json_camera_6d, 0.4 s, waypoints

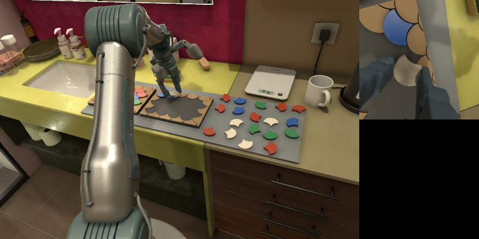R -10 -122 1068, 27 65 71, 79 -58 22, 37. Base. Camera 1500, -12 -74 -67
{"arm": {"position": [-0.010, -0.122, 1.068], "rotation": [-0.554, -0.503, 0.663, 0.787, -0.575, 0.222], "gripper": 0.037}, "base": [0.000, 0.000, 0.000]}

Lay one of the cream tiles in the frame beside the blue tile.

{"arm": {"position": [-0.017, -0.121, 1.078], "rotation": [-0.533, -0.519, 0.668, 0.802, -0.561, 0.204], "gripper": 0.031}, "base": [0.000, 0.000, 0.000]}
